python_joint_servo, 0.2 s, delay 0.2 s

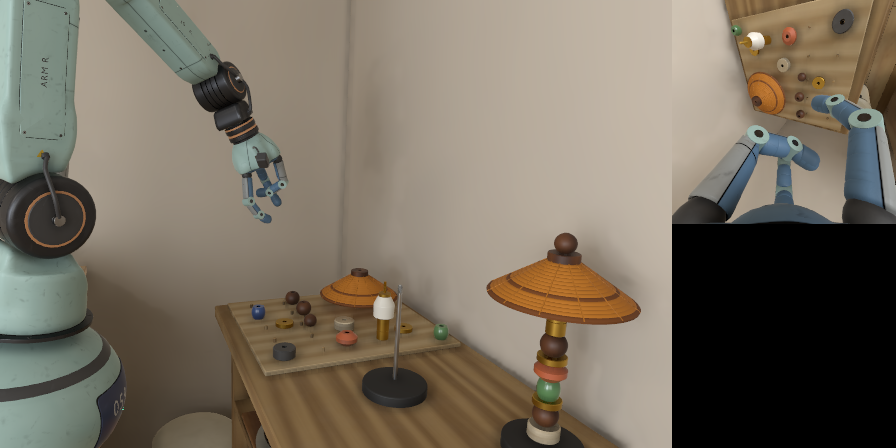R joints -40 -9 131 -33 30 -92, 345 220 1108, 46 12 -88, -82 42 -38, 60, tips 0 28 102, 37 22 147, -37 22 147. Torso joints 286. Base. Camera 256 -797 1265, 19 96 -19, 98 -19 3
arm.servo_j([-0.701, -0.156, 2.280, -0.579, 0.524, -1.607])
arm.gripper.move(0.060)
arm.move_thumb(0.000, 0.028, 0.102)
arm.move_index(0.037, 0.022, 0.147)
arm.move_middle(-0.037, 0.022, 0.147)
torso.move(0.286)
base.move(0.000, 0.000, 0.000)

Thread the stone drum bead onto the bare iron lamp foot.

arm.servo_j([-0.639, -0.105, 2.278, -0.437, 0.387, -1.483])
arm.move_index(0.038, 0.022, 0.147)
arm.move_middle(-0.038, 0.022, 0.147)
